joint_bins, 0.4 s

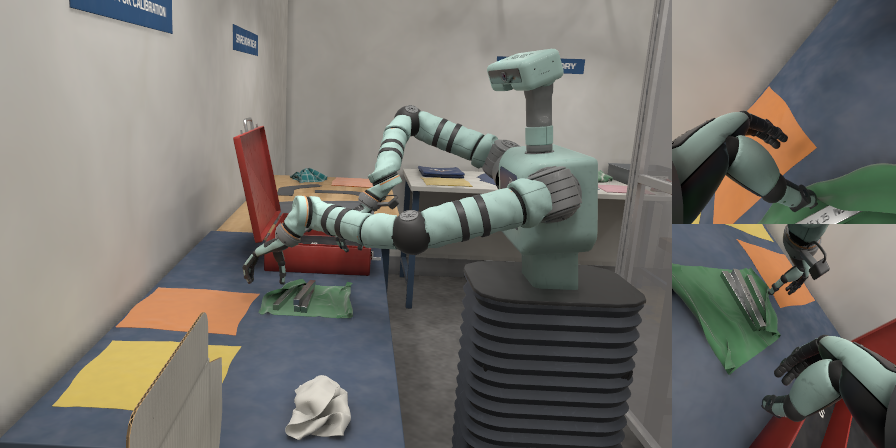R joints 112 49 -107 114 -134 60 -108, 486 -56 99, -8 -2 -100, 96 27 -8, 24, tips 13 21 104, 18 58 105, 3 58 105. L joints 75 26 -53 56 63 -75 64, 693 100 50, 0 0 -100, -100 3 0, 65, tips 13 -1 105, 18 -78 106, 3 -79 105. Torso joints 249. Base. Camera 457 1514 528, 5 -97 -23, -100 -6 4

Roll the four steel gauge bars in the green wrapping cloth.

128 128 128 128 128 128 128 77 128 128 128 128 128 128 128 128 128 123 146 126 168 138 111 142 179 128 124 128 128 130 128 128 133 128 128 128 128 128
